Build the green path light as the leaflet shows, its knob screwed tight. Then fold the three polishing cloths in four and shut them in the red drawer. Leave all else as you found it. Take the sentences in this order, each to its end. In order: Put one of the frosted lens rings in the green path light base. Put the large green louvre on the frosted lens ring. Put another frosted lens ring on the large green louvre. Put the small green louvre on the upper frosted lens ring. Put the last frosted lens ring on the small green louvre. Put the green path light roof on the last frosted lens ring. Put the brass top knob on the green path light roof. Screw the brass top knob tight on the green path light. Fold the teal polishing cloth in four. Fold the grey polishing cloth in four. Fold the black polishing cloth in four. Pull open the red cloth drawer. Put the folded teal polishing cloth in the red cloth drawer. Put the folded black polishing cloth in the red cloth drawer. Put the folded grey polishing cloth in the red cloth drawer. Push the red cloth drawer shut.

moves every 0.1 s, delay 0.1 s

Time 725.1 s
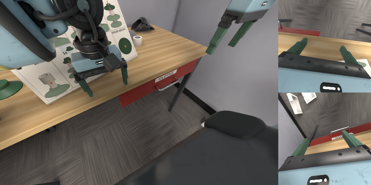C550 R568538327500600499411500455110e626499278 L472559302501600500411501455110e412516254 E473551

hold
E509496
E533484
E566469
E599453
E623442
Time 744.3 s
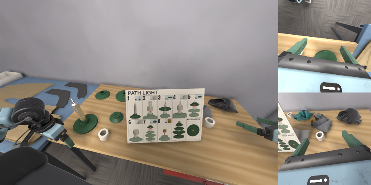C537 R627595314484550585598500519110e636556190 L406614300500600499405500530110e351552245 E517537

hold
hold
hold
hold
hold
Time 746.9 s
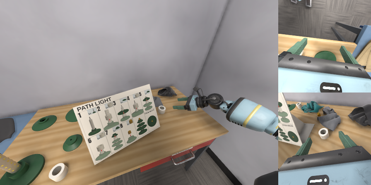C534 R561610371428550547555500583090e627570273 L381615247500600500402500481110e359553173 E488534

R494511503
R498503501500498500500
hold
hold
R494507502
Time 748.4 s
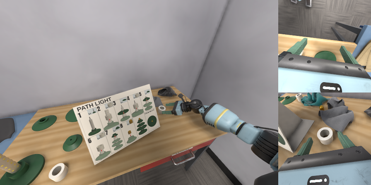C534 R545628377425550543550500587084e612582283 L381615247500600500402500481110e359553173 E488534

R491508506
R490508506
R490508505
R490508505
R491507505
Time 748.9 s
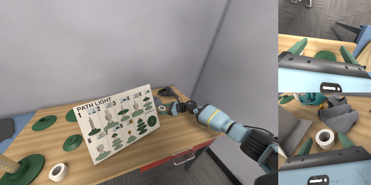C534 R540632380425550543550500587084e605585286 L381615247500600500402500481110e359553173 E488534

R495504503
hold
hold
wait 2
R500500500500500499496
hold
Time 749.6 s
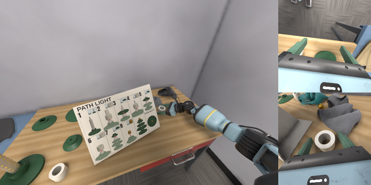C534 R538633381425550543550500587083e604586287 L381615247500600500402500481110e359553173 E488534

R500500500500500500496
R500500500500500500496
hold
R500500500500500500496
hold
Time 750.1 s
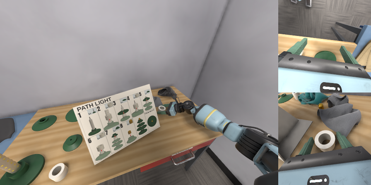C534 R538633381425550543550500587072e604586287 L381615247500600500402500481110e359553173 E488534

R500500500500500500496
hold
R499500500500500500496
hold
R500500500500500500496
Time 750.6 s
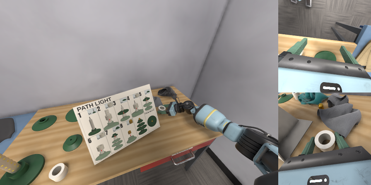C534 R538633381425550543550500587064e604586287 L381615247500600500402500481110e359553173 E488534

hold
R500500500500500500496
R500500500
R500500500500500500496
hold
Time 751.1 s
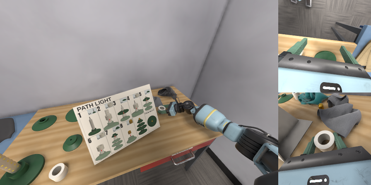C534 R538633381425550543550500587054e604586287 L381615247500600500402500481110e359553173 E488534

R500500500500500500496
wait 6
R503494499
R505488498
R507484498
R506485497500500501500
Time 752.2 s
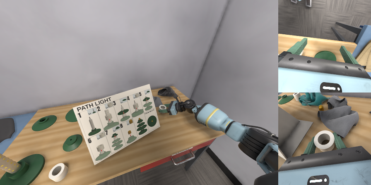C534 R540629381425550543550500587054e607583286 L381615247500600500402500481110e359553173 E488534

R506485497
R507485496
R512480492
R518475487
R520473485
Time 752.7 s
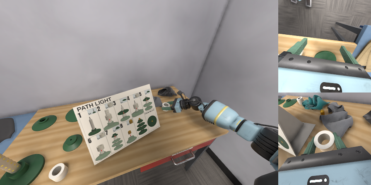C534 R546619377425550544550500586054e616578282 L381615247500600500402500481110e359553173 E488534

R520473485
R520473485e523480484
R519473483
R509475475
R498476468500499500500
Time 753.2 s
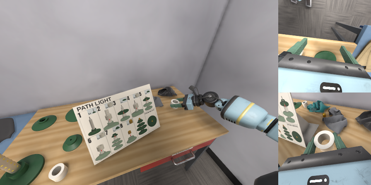C534 R555604366425550544550500586054e628567272 L381615247500600499402500481110e359553173 E488534

R492478464500498500500
R492478464500498500500
R492478463500498500500
R492477463500498501500
R492477464500498501500
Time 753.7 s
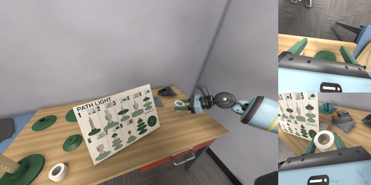C534 R551592346424550542548500588054e637557260 L381615247500600500402500481110e359553173 E488534

R491478465500497500500
R483481471500497500500
R475484477500497500500
R471486480500497500500
R471487481500497500500
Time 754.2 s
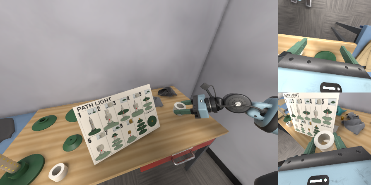C534 R541582331422550538544500590054e639553256 L381615247500600499402500481110e359553173 E488534

R471487480
R471486480500497501500
R471486480500497501500
R471486480500497500500e492503516
R471486480500497500500e489501519
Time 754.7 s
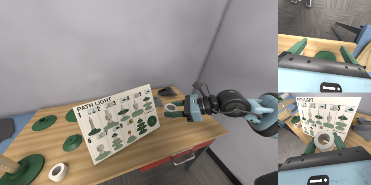C534 R525575320420550534539500592054e636555263 L381615247500600500402500481110e359553173 E488534

R473487481
R483493488500499500500
R494497496500499500500
hold
hold
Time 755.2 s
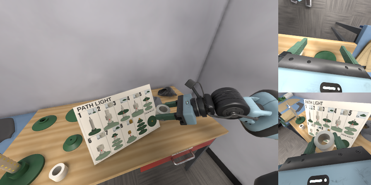C534 R517571315419550532537500593054e632556269 L381615247500600499402500481110e359553173 E488534

hold
B499502500
B498506500
B498510500
B497513500
B496517500
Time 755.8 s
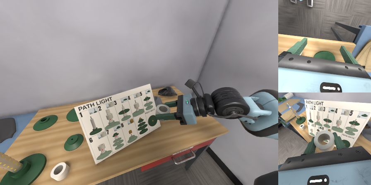C534 R517571315419550532537500593054e632556268 L381615247500600500402500481110e359553173 E488534

B495521500
B494524500
B493526500
B492529500
B492532500
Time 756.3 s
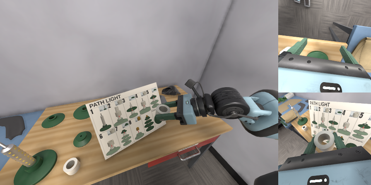C534 R517571315419550532537500593054e631556268 L381615247500600499402500481110e358553172 E488534

B492534500
B491535500
B491537500
B491538500
B491538500
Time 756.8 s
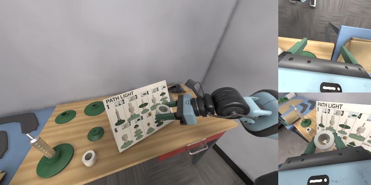C534 R517571315419550532537500593054e630556268 L381615247500600500402500481110e357553172 E488534

B490538500
B490537500
B491536500
B492536500
B492534500
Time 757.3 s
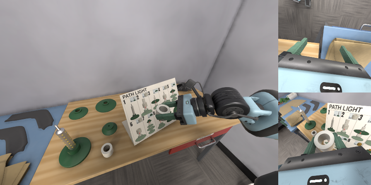C534 R517571315419550532537500593054e631556268 L381615247500600500402500481110e357553172 E488534

B492532500
B492530500
B493527500
B494524500
B495521500
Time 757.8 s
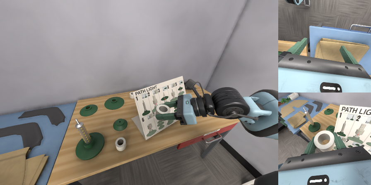C534 R517571315419550532537500593054e632556268 L381615247500600500402500481110e358553173 E488534

B496518500
B496514500
B497510500
B499506500
hold
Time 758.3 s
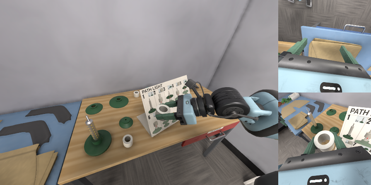C534 R517571315419550532537500593054e633556269 L381615247500600500402500481110e359553173 E488534

hold
hold
hold
hold
hold
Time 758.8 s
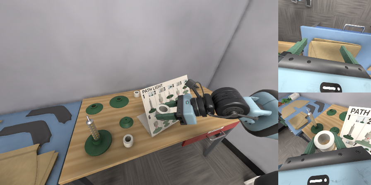C534 R517571315419550532537500593054e632556269 L381615247500600500402500481110e359553173 E488534

hold
E503500
E520500
E549500
E579500
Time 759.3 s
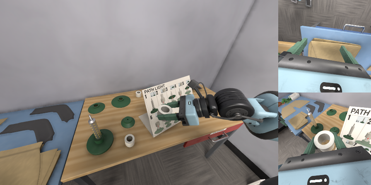C534 R524571313422550538544500590054e635556258 L383615255500600499401500488110e356553184 E493534

E595500
E591500
E565500
hold
hold
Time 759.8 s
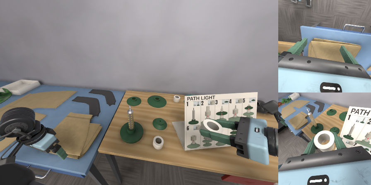C534 R557571295444550566576500565054e637556200 L405615299500600499404500529110e351553244 E516534

hold
hold
hold
hold
R483500509
R466501518
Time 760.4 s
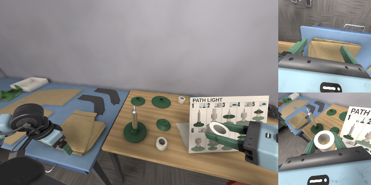C534 R556571296445550567577500564054e636558202 L406615300500600500405500530110e351553246 E517534

R460501522
R460501522
R460501521e481512551
R461501520
R461500520
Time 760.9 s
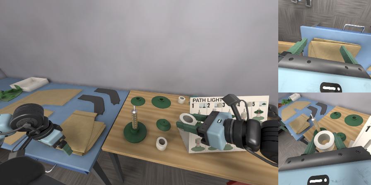C534 R534572307445550567577500564054e627566231 L406615300500600499405500530110e351553246 E517534

R461501521
R461501521e469505541
R461501521e468503538
R461500521e466503535
R461501520e465502532
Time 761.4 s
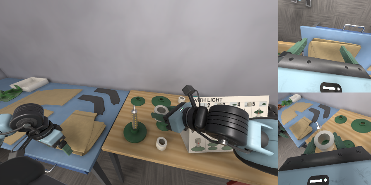C534 R512572319445550567577500564054e610569253 L406615300500600499405500530110e351553246 E517534

R461500520e464501529
R463501519e466500524
R477500511500500500500e479500514
R493500503
hold
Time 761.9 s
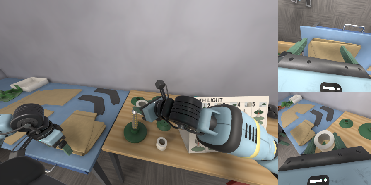C534 R498573327445550567577500564054e597569263 L406615300500600499405500530110e352553246 E517534

hold
hold
hold
R494501507
R489502514
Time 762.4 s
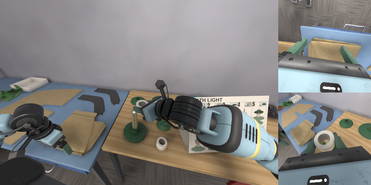C534 R497573328445550567577500564054e596569264 L406615300500600499405500530110e351553246 E517534

R486502517
R486502516
R486501516
R487502515500499500500
R493505509
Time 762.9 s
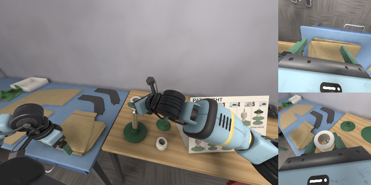C534 R489574337444550566577500564054e587569269 L406615300500600499405500530110e352553246 E517534

R498509503
R500511500
R500512499
R500512499
R500512500
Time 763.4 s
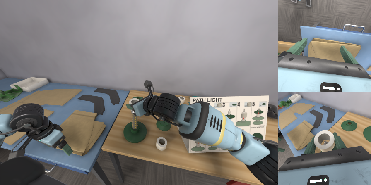C534 R489580337444550566577500564054e586572268 L406615300500600499405500530110e352553246 E517534

R500512500e502504498
R501511500
R501506500
hold
hold
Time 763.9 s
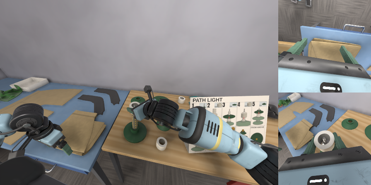C534 R489584337444550566576500564054e587574267 L406615300500600499405500530110e351553246 E517534

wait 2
R499500501
R497500503500501500500
R497501503
R498504501
R500505500
R500505500
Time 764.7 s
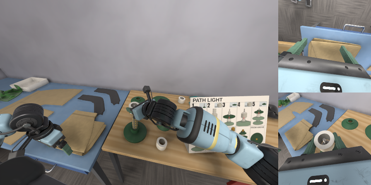C534 R488586338445550567577500564054e585575267 L406615300500600499405500530110e352553246 E517534

R500505500
R500506500
R500506500
R500505500
R500505500
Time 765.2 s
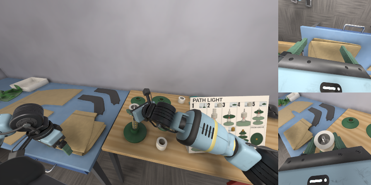C534 R488589338445550567577500564054e585577266 L406615300500600499405500530110e351553246 E517534

R500505500
R500505500
R500505500
R500506500
R500506500
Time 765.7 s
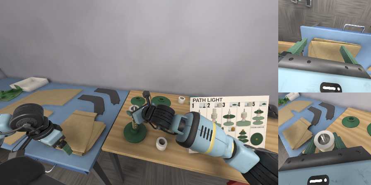C534 R488592338445550567577500564054e585579266 L406615300500600499405500530110e351553246 E517534

R500505500
R500505500
R500505500
R501505500
R500505500
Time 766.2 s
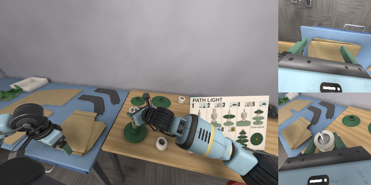C534 R488595339445550567577500564054e585581265 L406615300500600499405500530110e352553246 E517534

R500506499
R500506499
R500505500
R500505500
R499505500
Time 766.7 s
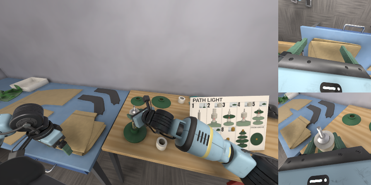C534 R488598338445550567577500564054e585582264 L406615300500600499405500530110e351553246 E517534

R500504500
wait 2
R500500500
hold
R500501500
R500503500
R500505500e501500499
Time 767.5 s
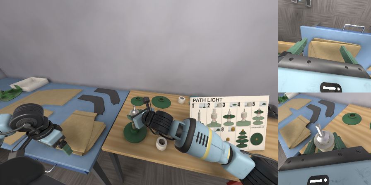C534 R488599338445550567577500564054e585584264 L406615300500600499405500530110e351553246 E517534

R500505500e501500499
R500505500e500501499
R500506500
R500505500
R500505500
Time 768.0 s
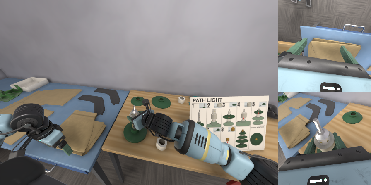C534 R488602339445550567577500564054e585584263 L406615300500600499405500530110e352553246 E517534

R500505500
R500505500
R500506500
R500506500
R500505499
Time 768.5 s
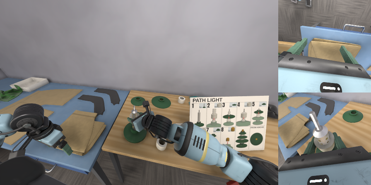C534 R488605339445550567577500564054e584586262 L406615300500600499405500530110e352553246 E517534

R500504500
R500505500
R500505500
R500505500
R500506500
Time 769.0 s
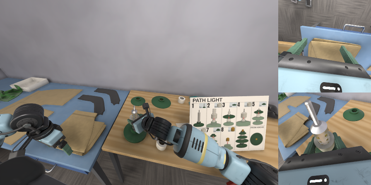C534 R488608339445550567577500564054e584588262 L406615300500600499405500530110e352553246 E517534

R500506500
R500505500
R500504500
R500505500
R500505500
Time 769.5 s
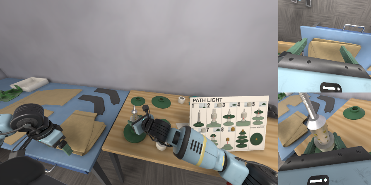C534 R488611339445550567577500564054e584589261 L406615300500600499405500530110e352553246 E517534

R500505500
R500506500
R500506500
R500505500
R500505500
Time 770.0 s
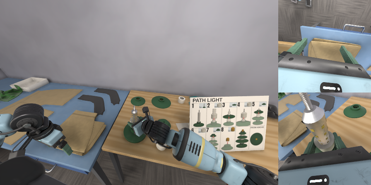C534 R488614339445550567577500564054e583591260 L406615300500600499405500530110e352553246 E517534

R500505500
R500505500
R500505499
R500504499
R500502500
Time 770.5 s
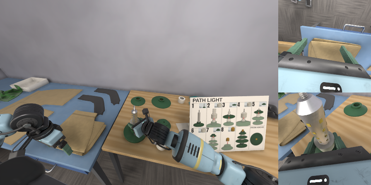C534 R488617338445550567577500564054e583593259 L406615300500600499405500530110e352553246 E517534

R500502500
R500502500
R500502500
R500502500e502498501
R500502500
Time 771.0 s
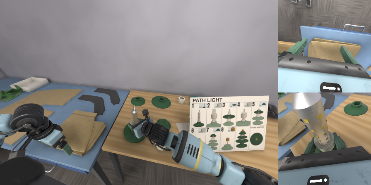C534 R488618338445550567577500564054e583593259 L406615300500600499405500530110e352553246 E517534

R500502501
R500502500
R500502500
R500502500
R500502500
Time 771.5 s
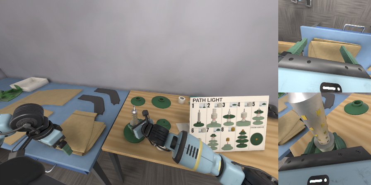C534 R488619339445550567577500564054e583593259 L406615300500600499405500530110e352553246 E517534

R500502500
R500502500
R500502500
R500502500
R500503500
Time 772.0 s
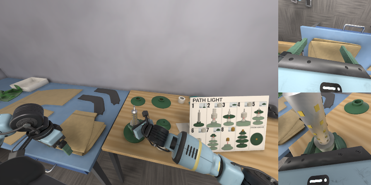C534 R488620339445550567577500564054e582593259 L406615300500600499405500530110e351553246 E517534

R500500500
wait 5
R500500500500500500526
hold
hold
hold
